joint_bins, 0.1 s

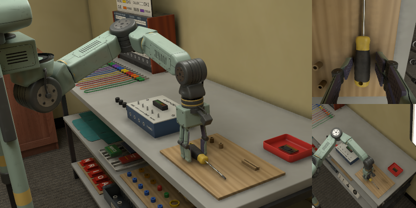R joints -16 109 96 111 74 78 2, 585 -295 30, 0 0 -100, -100 7 0, 48. Torso joints 610. Base. Camera -8 -1182 576, 44 83 -34, 86 -50 -8

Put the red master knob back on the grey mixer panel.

128 128 128 128 128 128 128 103 128 128 128 128
